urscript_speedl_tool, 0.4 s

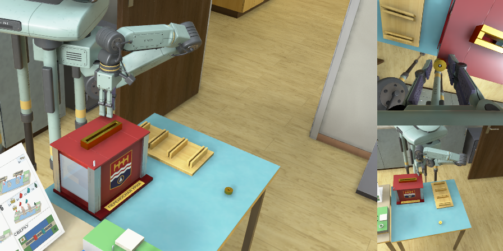R -179 819 1326, 0 100 0, -28 0 -96, 35. Base. Camera 1795, 6 54 84, 99 -11 0

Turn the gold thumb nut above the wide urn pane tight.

speedl(in_tool([0.000, 0.000, 0.000, 0.00, 0.00, -0.92]), a=5)
rq_move(207)
set_base([0.000, 0.000, 0.000])
